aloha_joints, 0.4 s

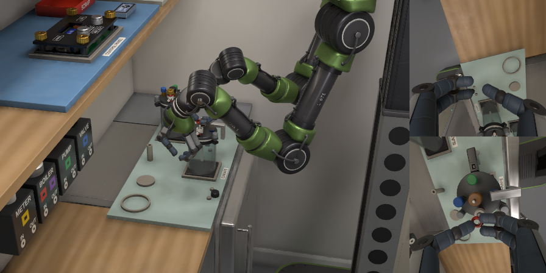R joints -50 22 104 -39 -93 -138, 488 134 219, 15 -2 -99, -98 10 -15, 6, tips 0 -13 129, 12 10 130, -12 10 130. L joints 31 15 123 31 -107 148, 487 400 246, 1 0 -100, 95 -33 1, 13, tips 0 16 129, 12 -15 131, -12 -15 130. Torso joints 699. Base. Camera 124 1795 1117, 18 -85 -49, -98 -21 0
[0.538, 0.269, 2.148, 0.545, -1.868, 2.582, 0.11, 0.000, 0.016, 0.129, 0.012, -0.015, 0.131, -0.012, -0.015, 0.130, -0.877, 0.383, 1.822, -0.676, -1.626, -2.410, 0.05, 0.000, -0.013, 0.129, 0.012, 0.010, 0.130, -0.012, 0.010, 0.130, 0.699, 0.000, 0.000, 0.000]

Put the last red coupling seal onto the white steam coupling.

[0.538, 0.268, 2.148, 0.545, -1.868, 2.582, 0.11, 0.000, 0.015, 0.129, 0.012, -0.015, 0.130, -0.012, -0.014, 0.130, -0.880, 0.373, 1.813, -0.677, -1.613, -2.396, 0.00, 0.000, -0.008, 0.126, 0.012, 0.008, 0.129, -0.012, 0.007, 0.128, 0.699, 0.000, 0.000, 0.000]
